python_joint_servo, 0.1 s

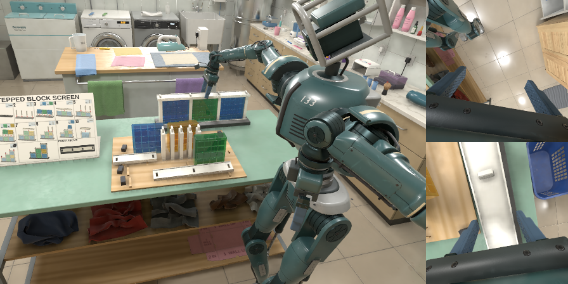R joints 70 103 -99 56 -57 62 -59, 214 -768 194, 24 1 -97, 3 -100 0, 70. L joints 123 89 -95 144 -65 106 -156, 238 302 373, 0 -1 -100, 57 82 -1, 110. Torso joints 482. Base. Camera 588 738 855, -24 -81 -53, -97 24 7
right.servo_j([1.226, 1.800, -1.723, 0.971, -0.993, 1.084, -1.022])
right.gripper.move(0.070)
left.servo_j([2.154, 1.547, -1.651, 2.510, -1.142, 1.844, -2.721])
left.gripper.move(0.110)
torso.move(0.482)
base.move(0.000, 0.000, 0.000)

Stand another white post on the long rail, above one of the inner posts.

right.servo_j([1.208, 1.832, -1.627, 1.012, -1.063, 1.139, -0.991])
